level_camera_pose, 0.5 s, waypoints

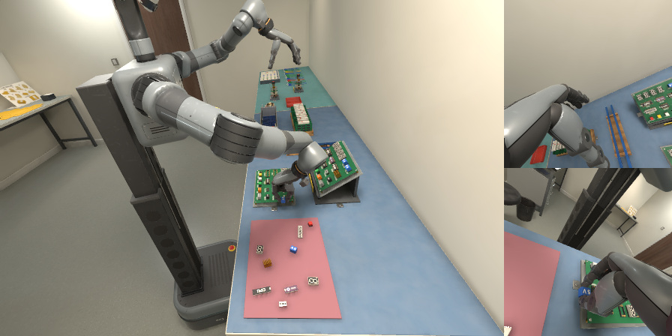R 45 596 661, -2 100 0, -89 -2 45, 2, tips 16 32 123, 24 58 124, 6 44 66, -13 42 58. L 110 187 1021, 0 100 0, -98 0 -22, 96, tips 17 13 122, 29 -106 123, 6 -107 125, -18 -107 121. Base. Camera 1509, -7 56 83, 99 12 0
R511649415498600500411498545002t500500500i500500500m500500500r500500500 L528547505500600500402500478096t500500500i500500500m500500500r500500500 B500500500

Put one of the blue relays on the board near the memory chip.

R517652428498600500410498543000t502510497i499491496m500501497r500501498 L527547505
